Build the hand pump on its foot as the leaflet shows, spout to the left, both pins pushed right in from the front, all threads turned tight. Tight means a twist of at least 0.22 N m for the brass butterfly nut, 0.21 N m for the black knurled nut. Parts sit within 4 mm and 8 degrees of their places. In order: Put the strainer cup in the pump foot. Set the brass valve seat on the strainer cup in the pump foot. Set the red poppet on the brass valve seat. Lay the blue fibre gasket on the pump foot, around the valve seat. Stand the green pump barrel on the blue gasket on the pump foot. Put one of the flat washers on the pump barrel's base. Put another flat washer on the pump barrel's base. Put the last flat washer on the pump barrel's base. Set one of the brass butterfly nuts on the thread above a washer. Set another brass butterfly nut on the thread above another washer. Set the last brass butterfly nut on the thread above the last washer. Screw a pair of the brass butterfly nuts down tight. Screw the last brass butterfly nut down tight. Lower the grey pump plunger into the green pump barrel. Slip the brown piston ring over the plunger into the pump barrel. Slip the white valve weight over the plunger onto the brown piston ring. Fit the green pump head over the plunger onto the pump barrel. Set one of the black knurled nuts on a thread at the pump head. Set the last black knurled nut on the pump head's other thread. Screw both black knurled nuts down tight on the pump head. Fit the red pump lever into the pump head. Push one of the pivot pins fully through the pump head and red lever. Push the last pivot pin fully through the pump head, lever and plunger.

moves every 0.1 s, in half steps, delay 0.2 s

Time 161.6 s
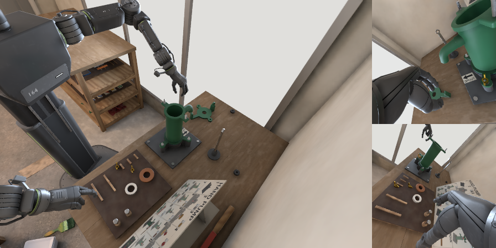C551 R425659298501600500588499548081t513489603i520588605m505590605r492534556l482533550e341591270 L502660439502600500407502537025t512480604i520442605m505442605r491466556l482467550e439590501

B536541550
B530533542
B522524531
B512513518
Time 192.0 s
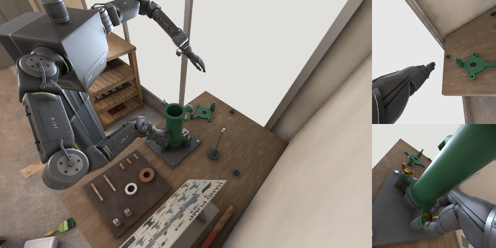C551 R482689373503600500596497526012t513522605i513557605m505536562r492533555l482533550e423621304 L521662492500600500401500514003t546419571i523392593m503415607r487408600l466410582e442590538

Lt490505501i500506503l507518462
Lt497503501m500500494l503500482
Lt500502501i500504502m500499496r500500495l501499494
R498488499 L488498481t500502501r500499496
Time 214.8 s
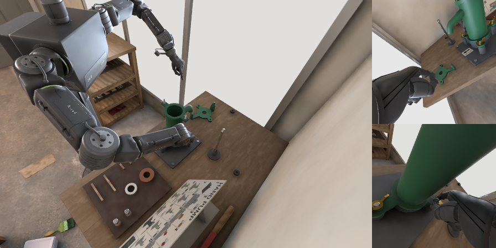C551 R508689373496600492545509589000t528566579i522587604m504534554r491531549l481531546e444613317 L496661477500600500416500554000t528435580i524411604m505466554r492469549l481468546e429594544

R542498492
R535500472i500506498
R524500458i500506498
R504500454i499505498
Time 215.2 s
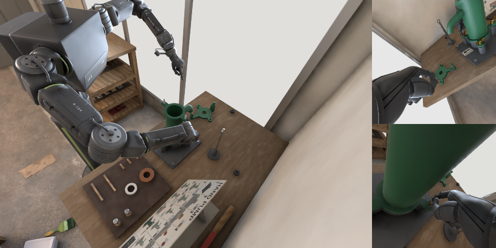C551 R513689375496600492544509589000t528566579i527587603m504534554r491531549l481531546e448615322 L496661477500600500416500554000t528435580i524411604m505466554r492469549l481468546e430594544

R486498453
R468500463i497500500e477492468
R457500475i496496502e476488465
R452500495
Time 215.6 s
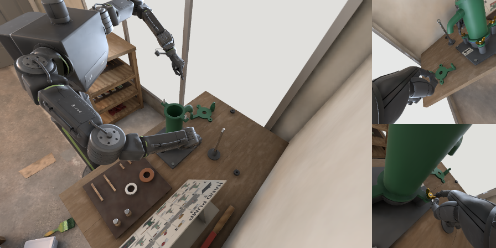C551 R516689369496600492544509589000t528566579i527597599m504534554r491531549l481531546e447616321 L496662477500600500416500554000t528435580i524411604m505466554r492469549l481468546e429594544

R454500512i499493503
R466498531
R479500541i501496501
R499500546
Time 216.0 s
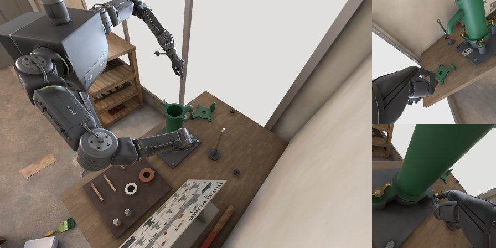C551 R509689368497600492545509589000t528566579i521593601m504534554r491531549l481531546e443613316 L496662477500600500416500554000t528435580i524411604m505466554r492469549l481468546e429594544

R517498542i502501500
R532498528i503503500
R540498514i504505499
R542500494
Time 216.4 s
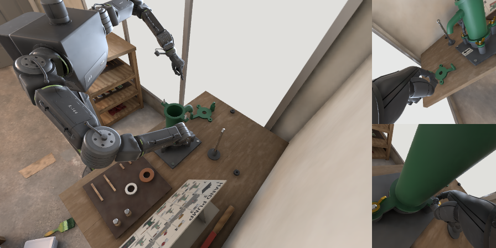C551 R509689374496600492545509589000t528566579i522586603m504534554r491531549l481531546e445614318 L496661477500600500416500554000t528435580i524411604m505466554r492469549l481468546e429594544

R538500478
R525500464i499504499
R508498454i499502499
R488498454i498501500e485494478
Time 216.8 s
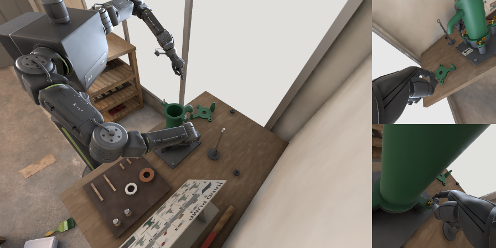C551 R516689374496600492544509589000t528566579i528592602m504534554r491531549l481531546e448616323 L496662477500600500416500554000t528435580i524411604m505466554r492469549l481468546e429594544

R471500458i497500500e479492469
R459500474i497498501e478486466
R452500491i497497502e477492468
R453500510i499496502e483490477
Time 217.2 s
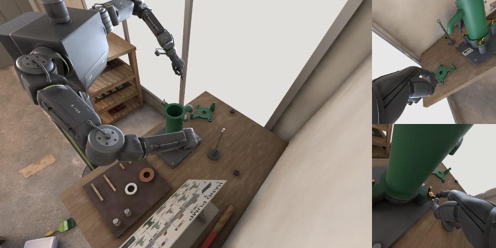C551 R515689368496600492544509589000t528566579i526598600m504534554r491531549l481531546e446615320 L496662477500600500416500554000t528435580i524411604m505466554r492469549l481468546e429594544

R460500525i501495502e492498491
R476500537i501495502e506498506
R491500543i504496501
R501500535i504498500
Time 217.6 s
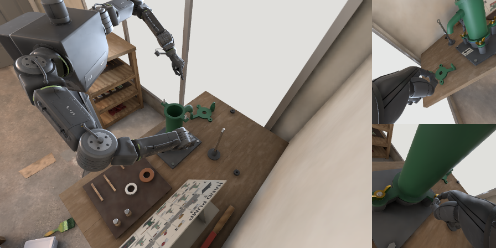C551 R508689368497600492545509589000t528566579i520592602m504534554r491531549l481531546e443613316 L496661477500600500416500554000t528435580i524411604m505466554r492469549l481468546e429594544

Ri505502499
Ri504506498
R497500510i505509497
Ri506511497
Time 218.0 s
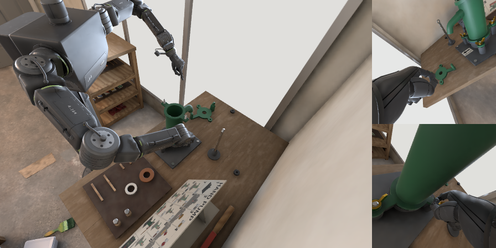C551 R508689372497600492545509589000t528566579i520582605m504534554r491531549l481531546e444613317 L496661477500600500416500554000t528435580i524411604m505466554r492469549l481468546e430594544

Ri506512496
Ri507513496
Ri507513495
Ri507514495
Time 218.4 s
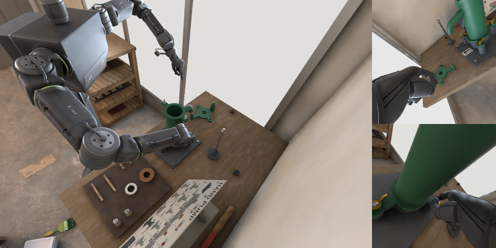C551 R508689372497600492545508589000t528566579i522583605m504534554r491531549l481531546e444613317 L496661477500600500416500554000t528435580i524411604m505466554r492469549l481468546e430594544

Ri506515494
Ri505516493
hold
R501498514i504516493
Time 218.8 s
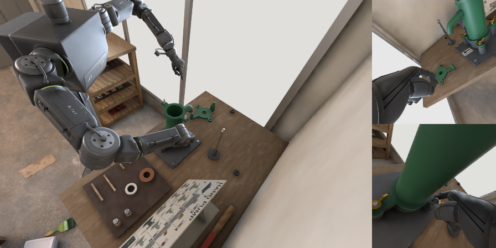C551 R508689372496600492545509589000t528566579i525585604m504534554r491531549l481531546e444613317 L496661477500600500416500554000t528435580i524411604m505466554r492469549l481468546e429594544

R508498523i503515494
R515496530i503516493
R523498532
R528498528i503521491
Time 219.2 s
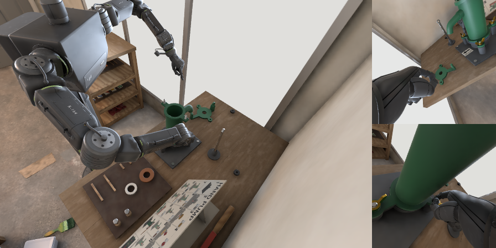C551 R509689373496600492545509589000t528566579i525584604m504534554r491531549l481531546e445613318 L496661477500600500416500554000t528435580i524411604m505466554r492469549l481468546e430594544

R530498524i503522491
R528500519i501524490
Ri498527489
Ri496528489
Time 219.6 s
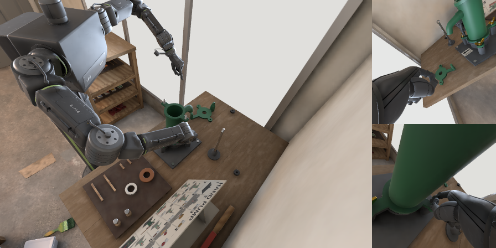C551 R511689375496600492544509590000t528566579i530579605m504534554r491531549l481531546e447615321 L495661476501600500416500554000t528435580i524411604m505466554r492469549l481468546e430594544

Ri494532487
Ri492531488
Ri491535485
Ri489535485
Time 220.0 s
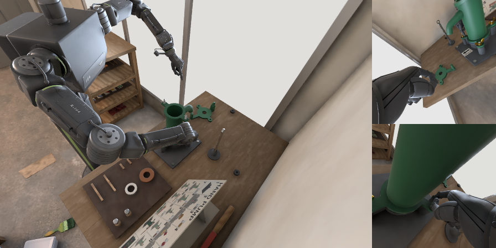C551 R512689375496600493542508590000t528566579i532578605m504534554r491531549l481531546e448615323 L495661476501600500416500554000t528435580i524411604m505466554r492469549l481468546e430594544

R503500506i488536482
R487500490i487534482
R477498484i486533481
R473498487i486527481
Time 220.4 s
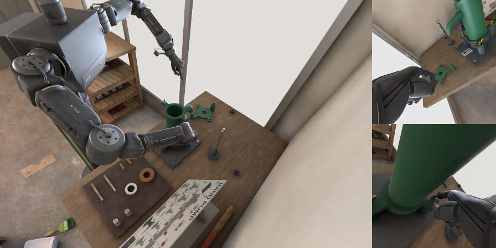C551 R512689375496600492542508590000t528566579i531585605m504534554r491531549l481531546e448615322 L495661476501600500416500554000t528435580i524411604m505466554r492469549l481468546e430594544

R481494496i486521484
R491496499i492505496
R507496508i504489508
R523496520i507485512
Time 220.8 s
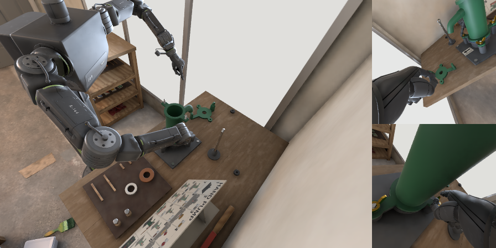C551 R508689374496600492543509590000t528566579i517615588m504534554r491531549l481531546e445614318 L496662478500600500416500554000t528435580i524411604m505466554r492469549l481468546e430594544

R533498523i507485510
R533498519i505490506
R527498509i503490505
R521498500i501493503e514500520
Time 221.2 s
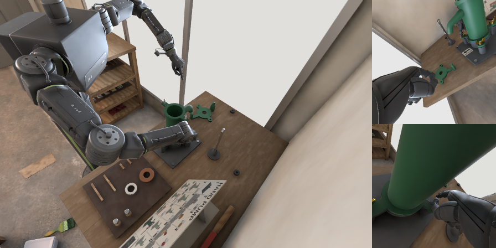C551 R512689376496600492544509589000t528566579i522601598m504534554r491531549l481531546e447615321 L496661477500600500416500554000t528435580i524411604m505466554r492469549l481468546e429594544

R516498493
R513498489
R510498490
hold
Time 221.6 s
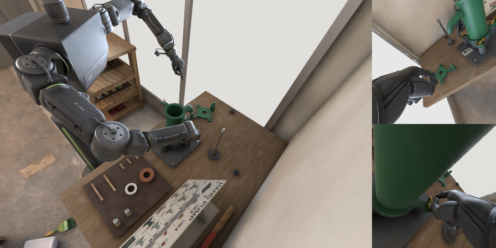C551 R516689377496600492545509589000t528566579i524592602m504534554r491531549l481531546e449615324 L496661477500600500416500554000t528435580i524411604m505466554r492469549l481468546e429594544

hold
hold
R497500498
R491500492
R486500485
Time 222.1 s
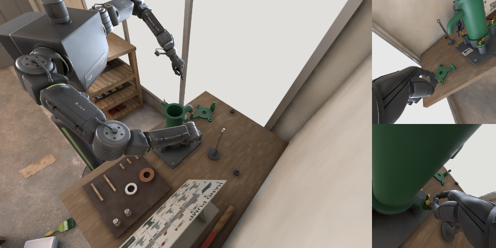C551 R517689376496600492545509589000t528566579i524592602m504534554r491531549l481531546e450615325 L496662477500600500416500554000t528435580i524411604m505466554r492469549l481468546e429594544

R493500473
R501498466
R501498462
R493498464
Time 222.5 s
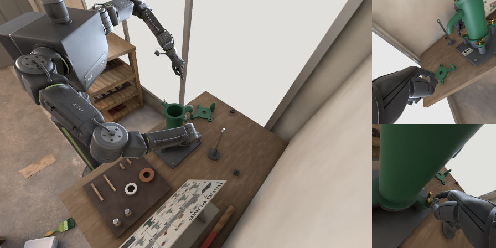C551 R516689373496600492545509589000t528566579i524592602m504534554r491531549l481531546e448615323 L496662477500600500416500554000t528435580i524411604m505466554r492469549l481468546e429594544

R479500469
R471500479
R475500488
hold
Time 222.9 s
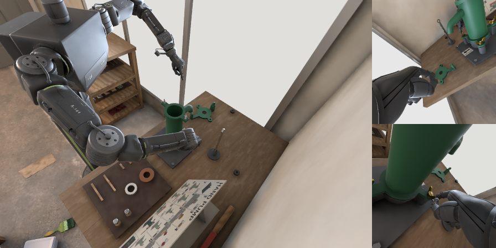C551 R515689367496600492545509589000t528566579i524593602m504534554r491531549l481531546e446616320 L496662477500600500416500554000t528435580i524411604m505466554r492469549l481468546e429594544

Ri502496502
Ri504495502
Ri505494503
R492498498i506493503
R484500495i506492503
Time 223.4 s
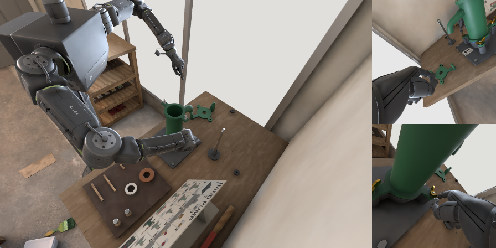C551 R513689366496600492545509589000t528566579i520599599m504534554r491531549l481531546e444615318 L496662477500600500416500554000t528435580i524411604m505466554r492469549l481468546e429594544

R470502492i506491504
R463504492i507490504
R461502496i508487505e488494484 L495496497
R462502501i511484506
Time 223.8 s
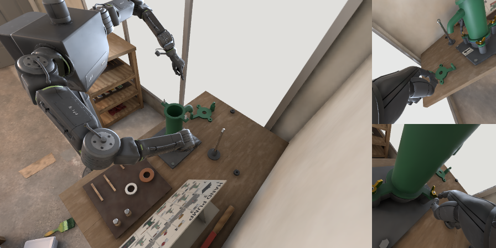C551 R512689366496600492546509588000t528566579i519602597m504534554r491531549l481531546e444615317 L497662477500600500416500554000t528435580i524411604m505466554r492469549l481468546e429594544

R465500505i512478509
R468500507i514477510
R472502505i516473511
hold
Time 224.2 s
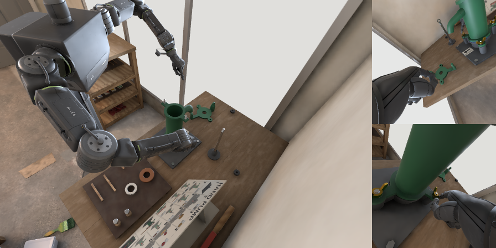C551 R510689366497600493548508587000t528566579i513606595m504534554r491531549l481531546e442613314 L497662477500600500416500554000t528435580i524411604m505466554r492469549l481468546e429594544

Ri519470510
Ri520469510
Ri521469510
R479506497i523470509
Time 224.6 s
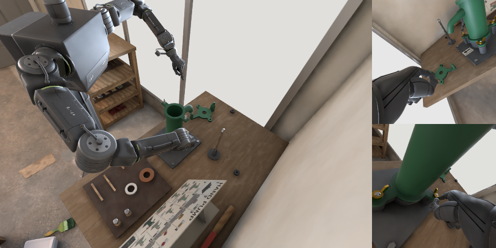C551 R509689367497600493549508587000t528566579i511604596m504534554r491531549l481531546e441613314 L497662477500600500416500554000t528435580i524411604m505466554r492469549l481468546e429594544

R484506491i522465509
R491506488
R487506490i522466509
R480506495i519462509
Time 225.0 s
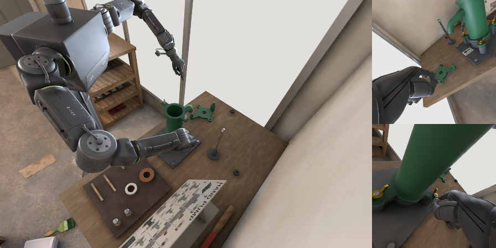C551 R510689367497600493548508587000t528566579i512602596m504534554r491531549l481531546e441613314 L496662477500600500416500554000t528435580i524411604m505466554r492469549l481468546e429594544

R473506498i517461508
R469506501i517463508
R469506501i517462508
Ri517460508
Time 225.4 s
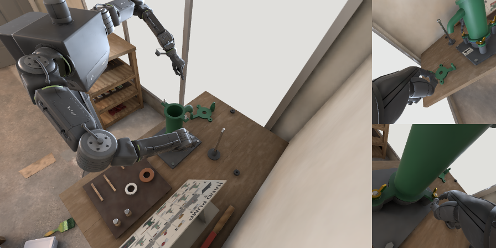C551 R510689367497600493548507587000t528566579i514601597m504534554r491531549l481531546e442613314 L497662477500600500416500554000t528435580i524411604m505466554r492469549l481468546e429594544

Ri519462508
Ri519461508
Ri520463508
Ri519461508
R493506496499492502500i520463507
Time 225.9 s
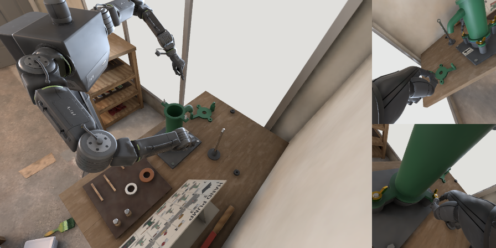C551 R509688368497600493549507587000t528566579i510600598m504534554r491531549l481531546e441613314 L497662477500600500416500554000t528435580i524411604m505466554r492469549l481468546e429594544

R526504499500498500500i519461508
R528490500500500500500i519463507
R497470498i513466505
R468462495i505469502e489474480
R459468495e488472477
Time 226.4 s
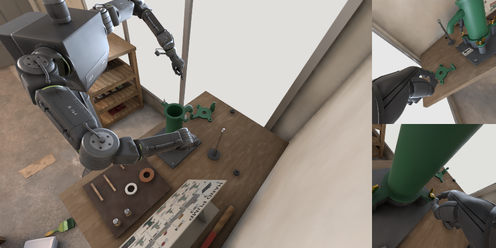C551 R513688368497600494550506586000t528566579i525590603m504534554r491531549l481531546e444614317 L496662477500600500416500554000t528435580i524411604m505466554r492469549l481468546e429594544

Ri502484500e496486491
Ri497515499
Rt499502498i495521498
Ri495520498
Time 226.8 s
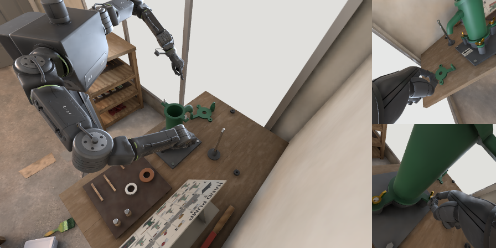C551 R509683367498600493550507587000t529563581i531567605m504534554r491531549l481531546e441610313 L495661477500600500416501555000t528435580i524411604m505466554r492469549l481468546e429594544

Ri496512498
Ri497507498
hold
R498496499
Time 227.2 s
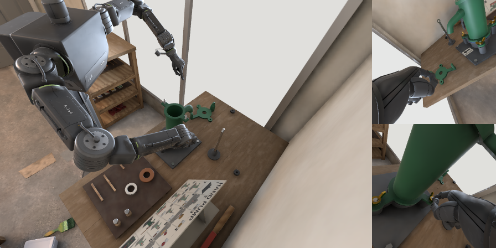C551 R510683368497600493549507587000t528565579i526589603m504534554r491531549l481531546e442610314 L496662477500600500416500554000t528435580i524411604m505466554r492469549l481468546e430594544

hold
R500498500
hold
hold
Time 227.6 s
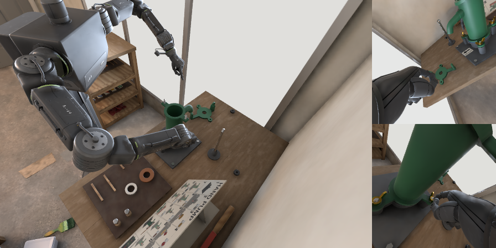C551 R509683368497600493549507587000t528565579i524592602m504534554r491531549l481531546e442610314 L496661477500600500416500554000t528435580i524411604m505466554r492469549l481468546e430594544

hold
Rt500499502
Rt499487513i497499501m500500502r500501500
Rt495463526i493498502m501501504r500501501l500500501
Rt489439524i492497502m501501506r500502504l501500501
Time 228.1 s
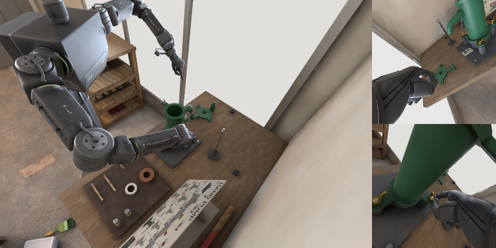C551 R509683368497600493549507587000t528565580i524592602m504534554r491531549l481531546e442610314 L496661477500600500416500554000t528435580i524411604m505466554r492469549l481468546e430594544

Rt488438512i493497501l501501503
Rt489455500i495498500m500501504r501500503l501501503
Rt493476496i497499500m500502504r500500502
Rl500501502
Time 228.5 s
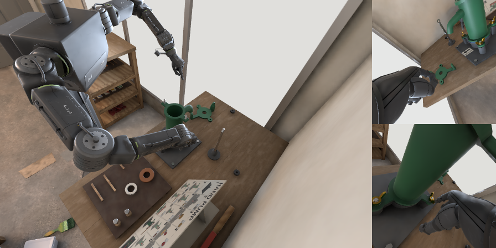C551 R509683368497600493549507587036t519513607i516590604m505535559r491533552l482532547e442610314 L496661477500600500416500554000t528435580i524411604m505466554r492469549l481468546e430594544

hold
Rr500501501
R500494500500504500500t500509501i500491501r500501501
R506482501501514498500t500515502i500485502r500501501
R513468501503526499500t500516501i500484501
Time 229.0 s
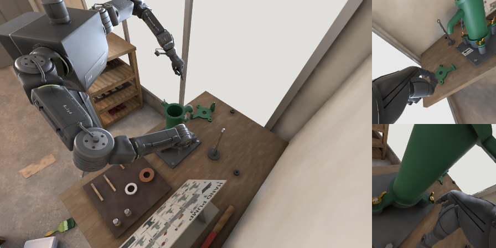C551 R509683368497600493549507587061t513490603i513589604m505537563r491533554l482533550e442610314 L496661477500600500416500554000t528435580i524411604m505466554r492469549l481468546e430594544

R521456500505538499500t500513500i500486500
R525448501505544499500t500511500i500488500
R527444502506548497500t500512500i500488500
R527444502506548497500t500507500i500494500m500500499
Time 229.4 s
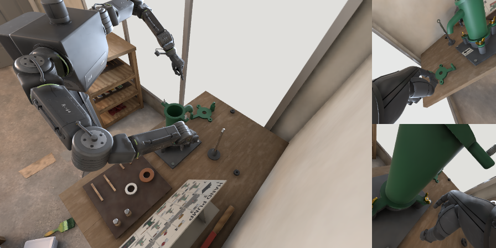C551 R511680368497600494556507582039t513504605i513574605m505537563r491534555l482533550e442608313 L496661477500600500416500554000t528435580i524411604m505466554r492469549l481468546e430594544

R527446502507548500500t500498500i499500500
R527444502507548500500t500501500i500497500
R527444502507548500500t500504500
R526444503506548497500t500505500i500496500e509472505
